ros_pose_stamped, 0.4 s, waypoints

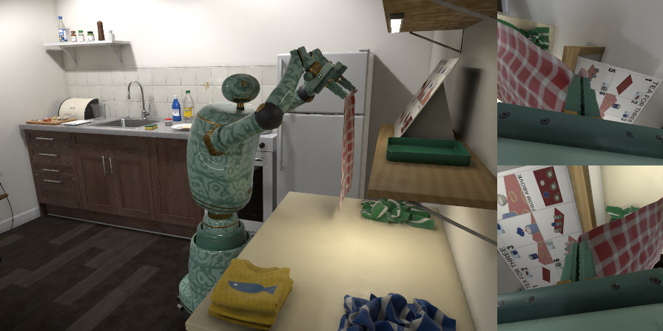R 581 -179 1276, 78 -4 -62, -62 3 -78, 2. L 601 104 1278, 79 -4 -61, 61 -4 79, 2. Base. Camera 656 -1557 1392, -29 92 -27, 95 30 -2
right_pose: {position: {x: 0.5809, y: -0.1790, z: 1.2756}, orientation: {x: -0.621, y: 0.653, z: -0.316, w: 0.297}}
right_gripper: {position: 0.0018}
left_pose: {position: {x: 0.6014, y: 0.1040, z: 1.2779}, orientation: {x: 0.653, y: 0.616, z: 0.304, w: 0.320}}
left_gripper: {position: 0.0019}
base: {forward: 0.0000, left: 0.0000, turn_left: 0.000}

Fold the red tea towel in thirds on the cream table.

right_pose: {position: {x: 0.5813, y: -0.1800, z: 1.2743}, orientation: {x: -0.619, y: 0.655, z: -0.316, w: 0.297}}
right_gripper: {position: 0.0003}
left_pose: {position: {x: 0.6019, y: 0.1051, z: 1.2766}, orientation: {x: 0.652, y: 0.617, z: 0.304, w: 0.318}}
left_gripper: {position: 0.0000}
base: {forward: -0.0001, left: 0.0000, turn_left: 0.000}
